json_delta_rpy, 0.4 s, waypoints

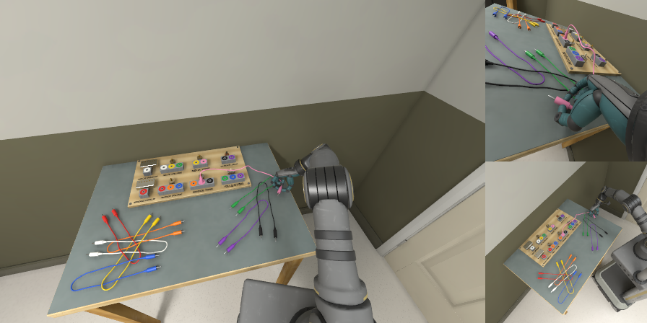R 506 94 12, -39 13 -91, 33 94 -1, 3, tips 16 27 90, 16 48 92, 5 37 56. Base. Camera 20 171 654, 69 10 -71, 15 -99 0

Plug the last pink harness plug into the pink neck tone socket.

{"arm": {"position": {"x": 23.7, "y": 0.2, "z": -2.5}, "rotation": {"roll": -0.2, "pitch": -1.1, "yaw": -33.6}, "grip": 0.00, "thumb": {"thumb_x": 0.2, "thumb_y": 2.1, "thumb_z": -0.8}, "index": {"index_x": -0.2, "index_y": -3.0, "index_z": -1.0}, "middle": {"middle_x": 0.0, "middle_y": -0.3, "middle_z": 0.3}}, "base": {"forward": -0.1, "left": 0.0, "turn_left": 0.0}}
